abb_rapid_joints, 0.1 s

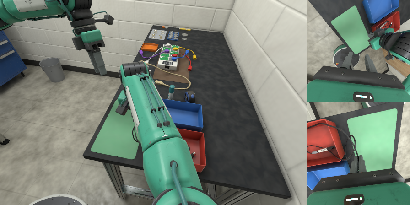R joints 88 15 -90 82 89 -89 -152, 625 4 89, -1 0 -100, -64 77 1, 3. L joints 101 43 -84 101 -69 84 -121, 575 138 262, 0 -34 -94, -1 -94 34, 40. Torso joints 562. Camera 424 -307 552, 48 52 -71, 76 -64 5
T_ROB_R: MoveAbsJ [88.3,14.6,-90.4,82.3,88.6,-88.8,-152.2], vmax, fine, tool0;
T_ROB_R: g_MoveTo 2.9;
T_ROB_L: MoveAbsJ [101.2,43.1,-84.0,100.9,-69.1,84.5,-120.8], vmax, fine, tool0;
T_ROB_L: g_MoveTo 39.5;
Set_torso [561.5];

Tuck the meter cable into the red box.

T_ROB_R: MoveAbsJ [89.4,14.9,-89.5,82.4,89.6,-90.2,-151.9], vmax, fine, tool0;
T_ROB_R: g_MoveTo 0.0;
T_ROB_L: MoveAbsJ [101.2,43.2,-84.0,100.9,-69.1,84.5,-120.8], vmax, fine, tool0;
